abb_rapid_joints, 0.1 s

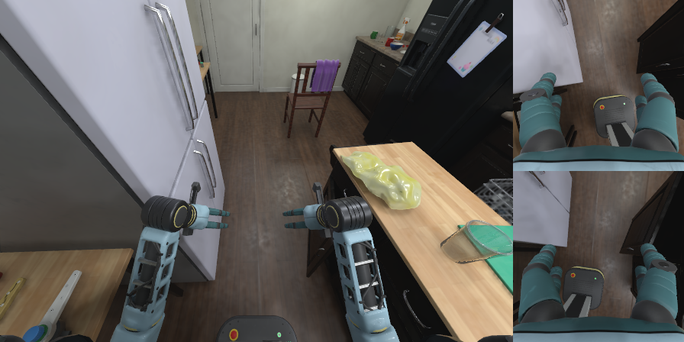R joints -8 1 -11 135 1 -99 94, 413 -162 400, 44 11 -89, 14 -99 -5, 112, tips 19 -66 131, 19 66 131, -19 66 131, -19 -66 131. L joints -8 3 -11 135 2 -100 95, 413 163 401, 44 -11 -89, -15 -99 5, 112, tips 19 66 131, 19 -66 131, -19 -66 131, -19 66 131. Torso joints 841. Base. Head 0 47. Camera 129 1 926, 68 0 -73, 0 -100 0
T_ROB_R: MoveAbsJ [-8.2,0.9,-10.9,134.6,0.9,-99.4,93.8], vmax, fine, tool0;
T_ROB_R: g_MoveTo 111.7;
T_ROB_R: Set_thumb [18.6,-66.0,131.1];
T_ROB_R: Set_index [18.6,65.9,131.1];
T_ROB_R: Set_middle [-18.6,65.9,131.1];
T_ROB_R: Set_ring [-18.6,-65.8,131.2];
T_ROB_L: MoveAbsJ [-7.6,2.6,-11.4,134.5,2.0,-99.8,95.0], vmax, fine, tool0;
T_ROB_L: g_MoveTo 111.7;
T_ROB_L: Set_thumb [18.6,66.1,131.1];
T_ROB_L: Set_index [18.6,-66.0,131.1];
T_ROB_L: Set_middle [-18.6,-66.0,131.1];
T_ROB_L: Set_ring [-18.6,66.1,131.1];
Set_torso [841.2];
Set_base [0.0,0.0,0.0];
Set_head [0.0,47.0];

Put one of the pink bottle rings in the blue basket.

T_ROB_R: Set_thumb [18.6,-65.8,131.2];
T_ROB_R: Set_index [18.6,65.7,131.2];
T_ROB_R: Set_middle [-18.6,65.7,131.2];
T_ROB_R: Set_ring [-18.6,-65.7,131.2];
T_ROB_L: Set_thumb [18.6,66.1,131.0];
T_ROB_L: Set_index [18.6,-66.2,131.0];
T_ROB_L: Set_middle [-18.6,-66.2,131.0];
T_ROB_L: Set_ring [-18.6,66.2,131.0];
Set_base [54.6,0.4,-1.1];
Set_head [0.1,47.0];
